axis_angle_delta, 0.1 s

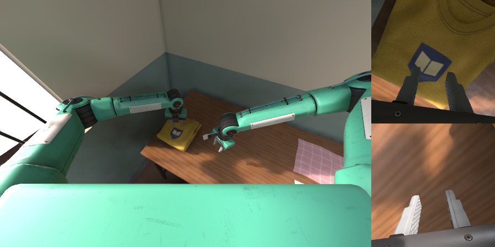R 418 -176 920, 0 1 -100, 89 45 0, 37. L 565 51 919, 0 0 -100, -5 -100 0, 38. Base. Head 0 54. Camera 129 -1 1538, 58 0 -81, 0 -100 0

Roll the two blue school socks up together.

right position: 0.0 0.1 0.0
left position: 0.0 0.1 0.0
base: 0.0 -0.3 -0.1
